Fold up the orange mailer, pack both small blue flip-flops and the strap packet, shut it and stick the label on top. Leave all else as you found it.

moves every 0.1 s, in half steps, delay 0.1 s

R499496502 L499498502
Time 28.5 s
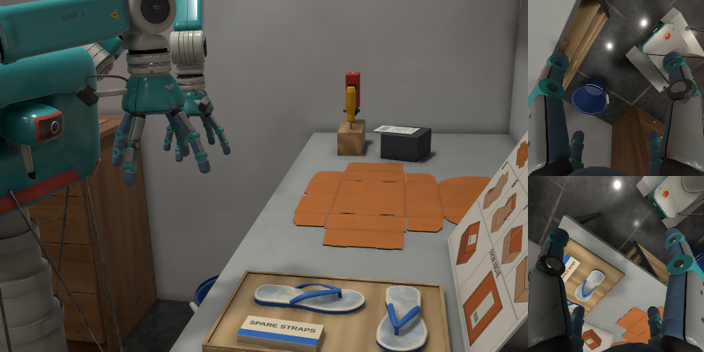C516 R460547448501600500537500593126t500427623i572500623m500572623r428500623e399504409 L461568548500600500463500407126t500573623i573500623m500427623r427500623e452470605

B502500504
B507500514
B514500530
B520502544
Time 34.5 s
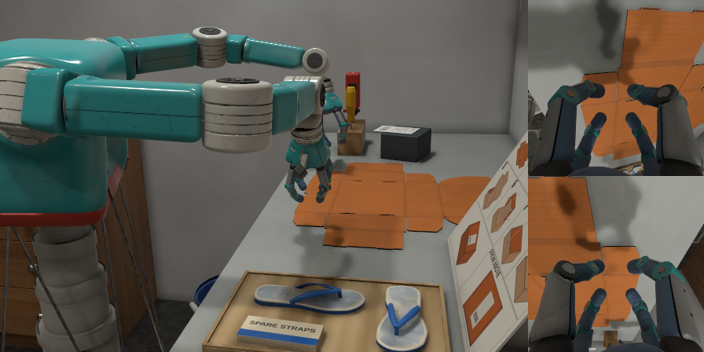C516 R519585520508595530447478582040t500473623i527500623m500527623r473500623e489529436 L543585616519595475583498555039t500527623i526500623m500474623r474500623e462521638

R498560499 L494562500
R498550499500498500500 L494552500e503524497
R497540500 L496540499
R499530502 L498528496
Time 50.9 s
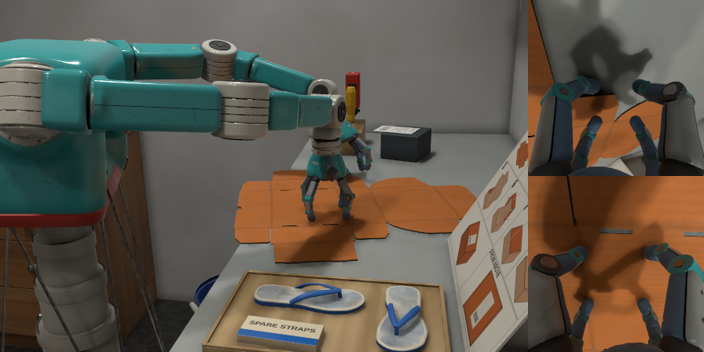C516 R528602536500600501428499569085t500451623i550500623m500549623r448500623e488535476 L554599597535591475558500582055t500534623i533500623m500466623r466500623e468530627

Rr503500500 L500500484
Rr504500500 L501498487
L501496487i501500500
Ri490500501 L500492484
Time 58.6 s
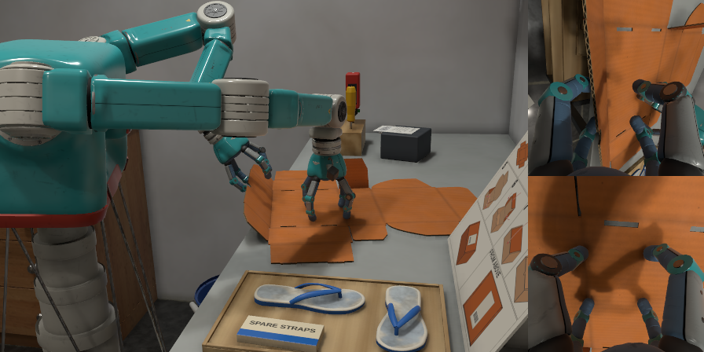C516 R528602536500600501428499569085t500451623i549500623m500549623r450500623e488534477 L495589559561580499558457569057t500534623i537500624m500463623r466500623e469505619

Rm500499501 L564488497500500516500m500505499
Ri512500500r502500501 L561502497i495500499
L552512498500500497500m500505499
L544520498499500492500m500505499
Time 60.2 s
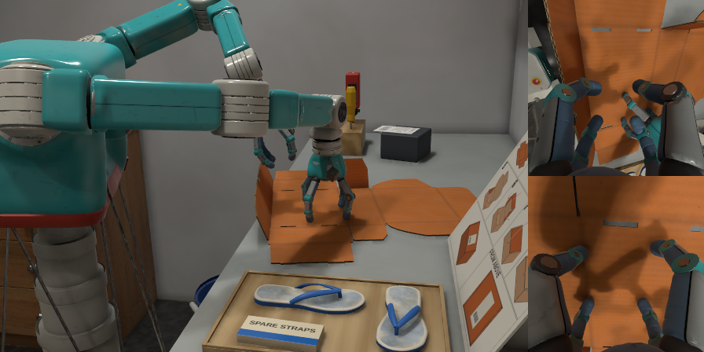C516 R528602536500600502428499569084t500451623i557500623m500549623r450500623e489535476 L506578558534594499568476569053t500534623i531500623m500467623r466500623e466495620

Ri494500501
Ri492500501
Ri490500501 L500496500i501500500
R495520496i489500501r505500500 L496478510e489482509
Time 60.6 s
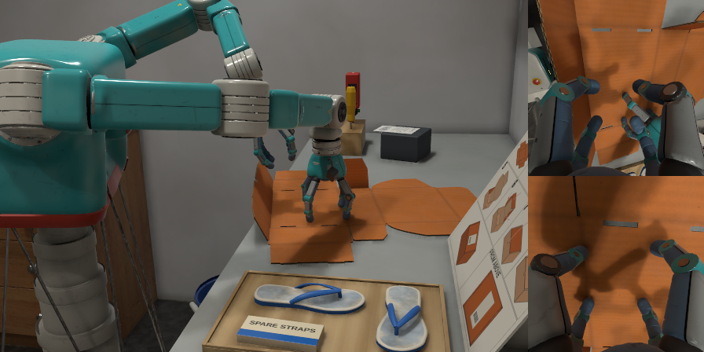C516 R528602536500600502428499569084t500451623i557500623m500549623r450500623e489534476 L506578558534594499568476569054t500534623i533500623m500466623r466500623e466495620

R495518496i488500501 L492458522497500500500e476472527
R495516496i486500500 L479470548496500499500e464480556
R495514496i485500500r505500500 L468496576494500498500e454496580
Ri486500500 L462514592493500496500e444508592
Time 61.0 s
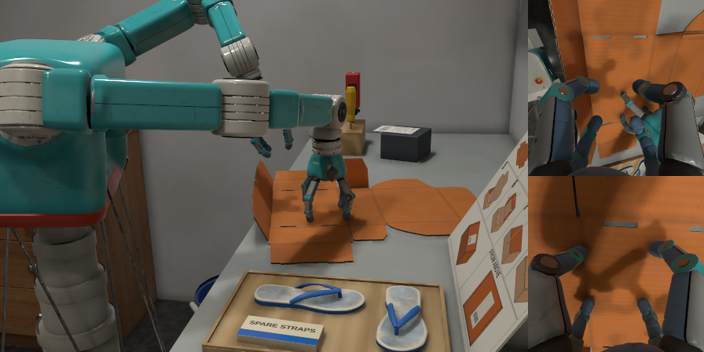C516 R528602536500600501428499570084t500451623i555500623m500549623r450500623e489534476 L504572564535594498568476569054t500534623i534500623m500466623r466500623e461491626

Ri490500500 L461520596493500496500e436514592
L460520595493500496500
R497514497i494500501 L463520595493500496500
L473528580494500498500
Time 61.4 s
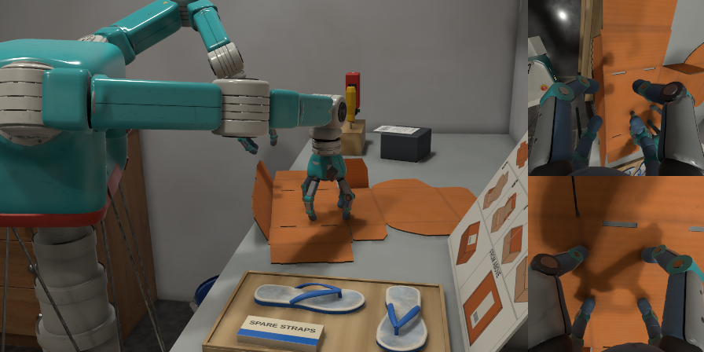C516 R528602536500600501428499570084t500451623i546500623m500549623r452500623e489534476 L496576585538592492568478570054t500534623i534500623m500466623r466500623e447494646

Ri496500501m500500501 L487540560496500499500
Ri497500501r502500501 L507556535
Ri498500501r501500501 L527568515
Ri499500501 L540562503
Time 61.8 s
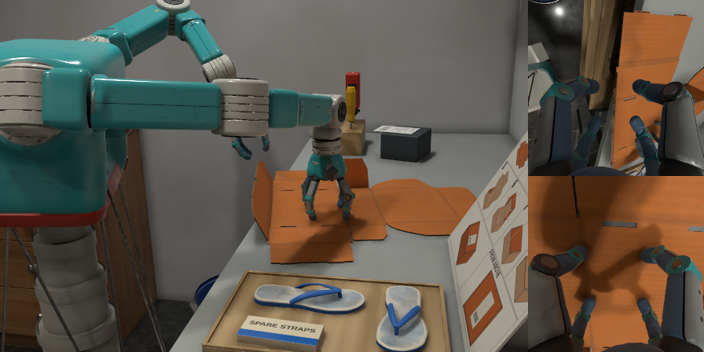C516 R528602536500600501428499570084t500451623i545500623m500549623r453500623e488534477 L492583598539591489567480571054t500534623i534500623m500466623r466500623e437500656

Rr500500501 L546546503e540524479
Ri500500501 L550516501e531508479
Ri501500500r499500500 L556488496e527492475
Ri502500501m500501500 L556476485
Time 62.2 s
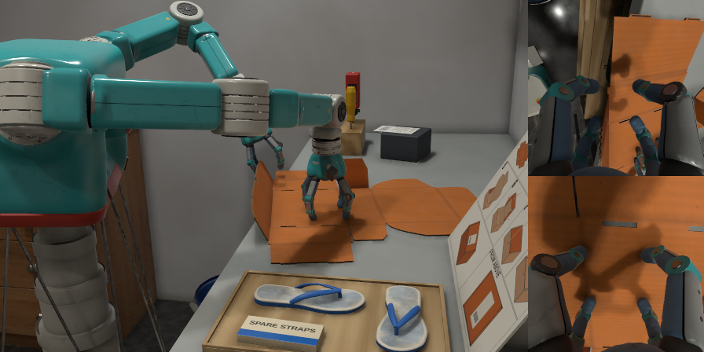C516 R528601536500600501428499570084t500451623i545500623m500549623r453500623e488534476 L501596599539592489567480571054t500534623i534500623m500466623r466500623e445506652

Ri503500501r498500500 L555476474
L545476460
Ri504500501r497500500 L530480447
Ri505500500 L514484438m500502499
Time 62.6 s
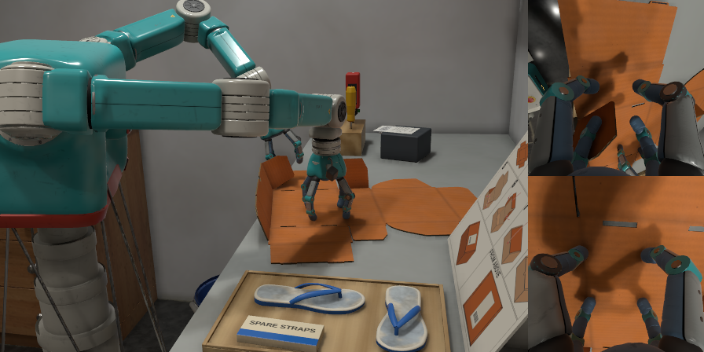C516 R528602536500600501428499570084t500451623i545500623m500549623r453500623e489534476 L513591594539592489568480571056t500534623i534500623m500465624r466500623e452504645

Ri506500500m500501500 L500492436
Rr496500500 L484500439
Ri507500500 L474508445m500499500
Ri508500500r495500500 L467512455e517500478
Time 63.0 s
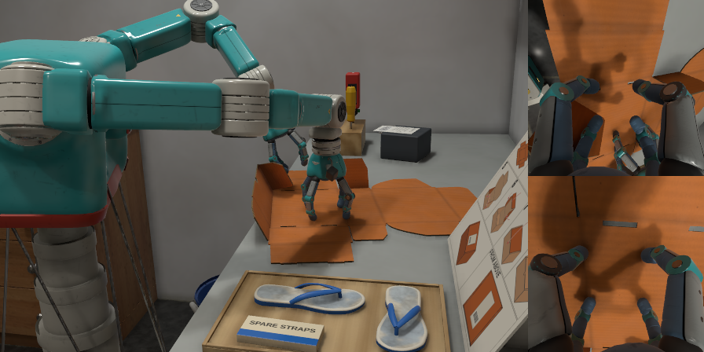C516 R528602536500600501428499570084t500451623i546500623m500549623r453500623e489534476 L514589580539592489567480571053t500534623i534500623m500467623r466500623e459504638

Ri509500501 L465514467
Rr494500501 L475510480m500498500
Ri509500501 L491504495
L512484511m500497501
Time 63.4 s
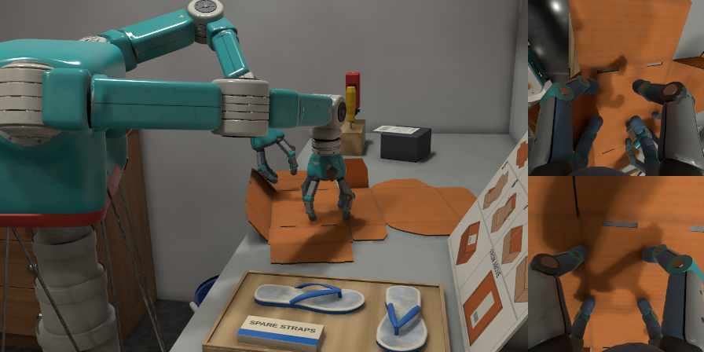C516 R528602536500600501428499569084t500451623i547500623m500549623r451500623e488534477 L508592573539591489567479571053t500534623i534500623m500467623r466500623e461504634

Ri510500501 L528462522
Rr495500500 L530444526
Ri510500500 L526432525
Ri511500500 L518424521m500501500
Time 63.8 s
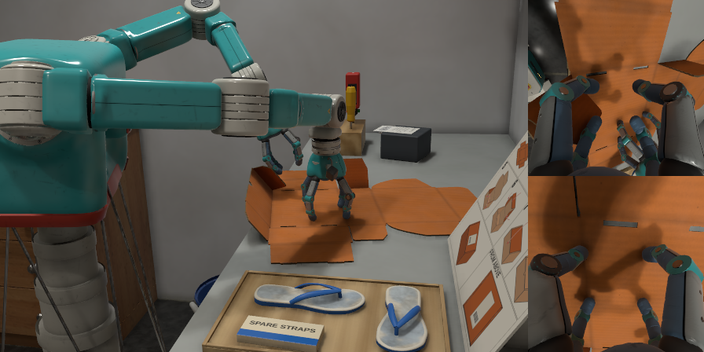C516 R528602536500600501428500569084t500451623i547500623m500549623r451500623e488534477 L512585576539591489567480571056t500534623i534500623m500465623r466500623e459501636

Rr495500500 L514422520
Ri511500500m500501501 L508446512
L503478505
hold
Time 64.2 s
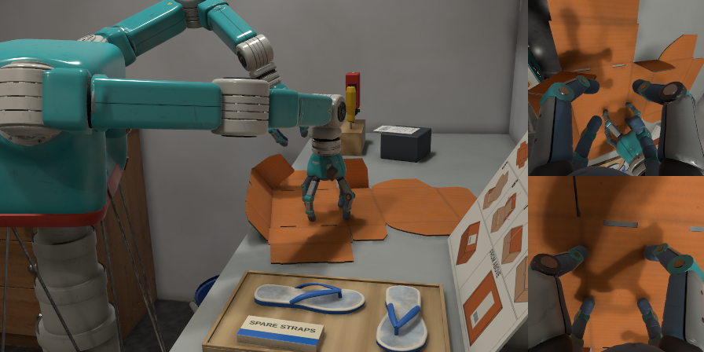C516 R528602536500600501428500569084t500451623i549500623m500549623r451500623e488534477 L515571580539591489567480571055t500534623i534500623m500465624r466500623e453494639

hold
Ri507500500
Ri505500500r497500500
R495512496 Lt500503500i503500500m500498499r497500500
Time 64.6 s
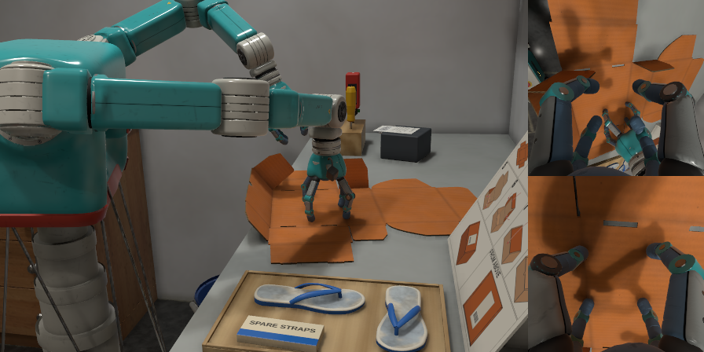C516 R528602536500600501428499569084t500451623i553500623m500549623r449500623e488534477 L515570581539591489567480571055t500534623i534500623m500466624r466500623e453494639

R495486496i504500500r498500500 Lt500511500i511500500m500489499r489500500
R495452496i503500500 Lt500515500i515500500m500485500r485500500
R497422500i496500500r502500500
R494416500i494500500m500499500r503500500 L497496497
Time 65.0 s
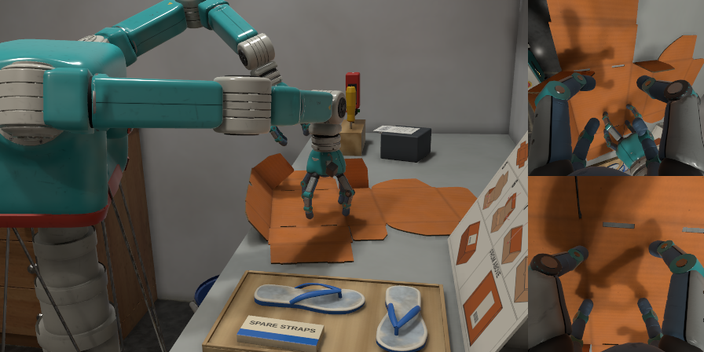C516 R528597536500600500428500569085t500451623i556500623m500550624r448500623e489532475 L515570581539592489567480571071t500543623i542500623m500458623r458500623e453494639

R485432490500500497500m500499499 L511506469505500512500r497500500
R470450477501502493500e510462445 L527514433509500529500
R453472459502502489500i498500500e510468421 L532518408511502536500
R437490448505502486500e506476405 L529518409511502536500
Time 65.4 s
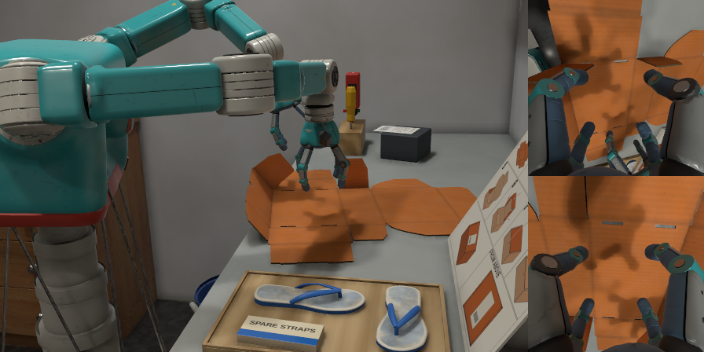C516 R525583533503600500428502570084t500451623i550500623m500549623r450500623e491523468 L518572574529595492569485571085t500549623i549500623m500451623r451500623e460495631

R424498441504504483500 L526524419509502532500
R419502438504504483500 L524536430508502528500
R419502440504502483500 L515558455506500518500e529556421
R419500440503502481500 L507578480502500507500e516554458
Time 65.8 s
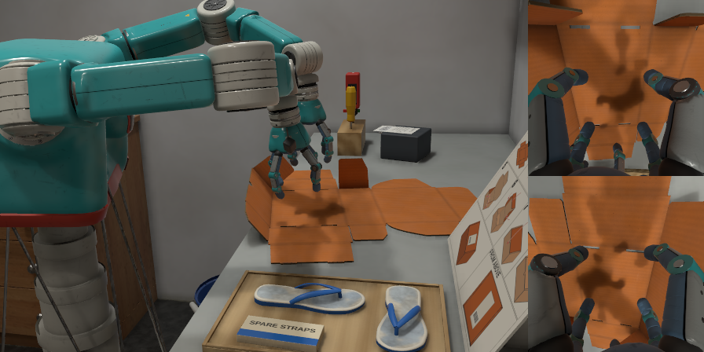C516 R510582521517598504431509572084t500451623i549500623m500549623r450500623e491518447 L523578556503600499573499569085t500549623i549500623m500451623r451500623e473506606

R419500440503502481500 L501584496e511552481
R421502439503502481500 L500582500
R421502439503504481500 L498568499
R422502440504504483500 L497550500
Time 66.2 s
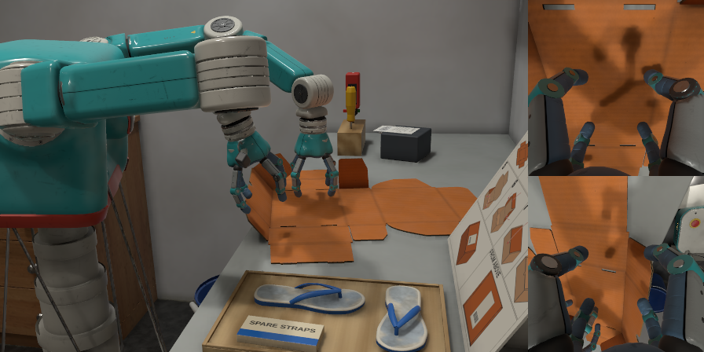C516 R494582508532594507434517573084t500451623i549500623m500549623r450500623e488516434 L524597553500600500573501568085t500549623i549500623m500451623r451500623e475517600

R445500457503502487500 L499526502500500500500
R476498482 L499516502
hold
Li499500501
